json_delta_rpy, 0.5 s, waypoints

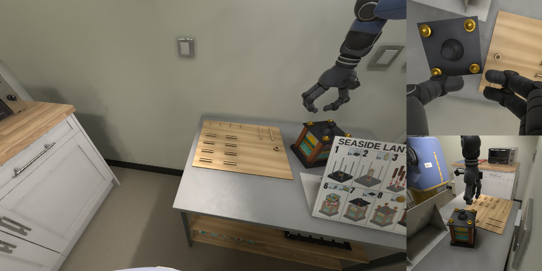R 810 -255 245, 0 1 -100, -29 96 1, 31, tips 0 -28 158, 15 26 160, -15 26 160. Base. Camera 136 21 612, 70 24 -68, 32 -95 -1

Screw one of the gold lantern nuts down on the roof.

{"arm": {"position": {"x": -0.1, "y": 0.2, "z": 0.0}, "grip": 1.00, "thumb": {"thumb_x": 0.0, "thumb_y": -62.3, "thumb_z": 18.6}, "index": {"index_x": 0.0, "index_y": 60.8, "index_z": 18.9}, "middle": {"middle_x": 0.0, "middle_y": 60.8, "middle_z": 18.9}}}
